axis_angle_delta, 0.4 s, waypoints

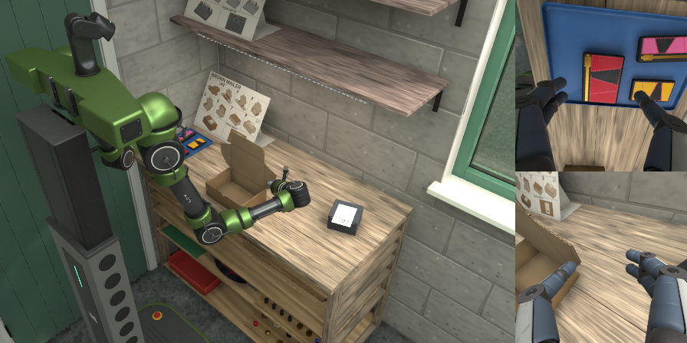R 623 -250 1028, 71 46 -53, 54 -84 -1, 72, tips 0 -46 146, 12 43 147, -12 44 147. L 597 417 942, 0 7 -100, 100 -3 0, 97, tips 0 58 146, 12 -57 147, -12 -57 147. Camera -544 -1165 2274, 58 53 -62, 67 -74 0

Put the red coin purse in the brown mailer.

right position: 0.0 -0.1 0.0; rotation: 0.30 0.61 -0.73 0.1; gripper: 7.2; thumb: 0.0 0.0 0.0; index: 0.0 0.0 0.0; middle: 0.0 0.0 0.0
left position: 0.1 -0.3 -3.5; gripper: 9.8; thumb: 0.0 0.0 0.0; index: 0.0 0.0 0.0; middle: 0.0 0.0 0.0
